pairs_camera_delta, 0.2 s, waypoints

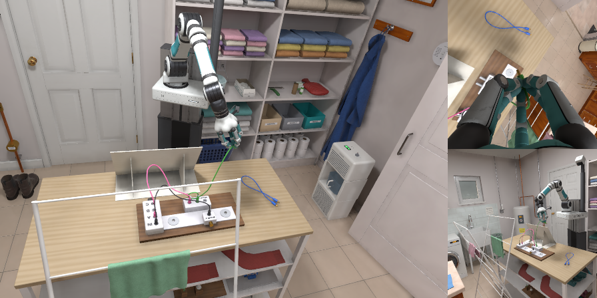R 41 -20 1293, 32 80 52, 0 54 -84, 9, tips 0 -11 145, 10 -3 145, 10 10 145, -10 9 146, -10 -3 145. Base. Camera 1096, 12 -81 -57

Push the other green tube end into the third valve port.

position x=-15 y=-30 z=-19 rotation rx=-4.5 ry=-9.5 rz=-2.3 grip=-9 thumb thumb_x=+0 thumb_y=+3 thumb_z=-1 index index_x=-4 index_y=+1 index_z=-3 middle middle_x=-5 middle_y=-4 middle_z=-3 ring ring_x=+5 ring_y=-4 ring_z=-4 little little_x=+4 little_y=+1 little_z=-2 | base forward=+0 left=+0 turn_left=+0.0
